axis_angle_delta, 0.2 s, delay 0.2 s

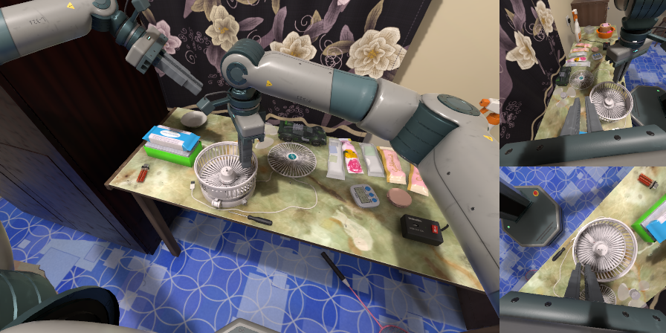R 529 163 164, 0 0 -100, 81 58 0, 9. L 644 340 285, 19 -68 -70, -97 -26 0, 12. Base. Head 17 48. Camera 131 27 615, 63 20 -75, 30 -95 0

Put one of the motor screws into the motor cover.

right position: 2.6 -4.7 -1.3; rotation: -0.01 0.00 -1.00 37.4; gripper: 1.0
left position: 0.0 0.0 0.0
base: 0.0 0.0 0.0
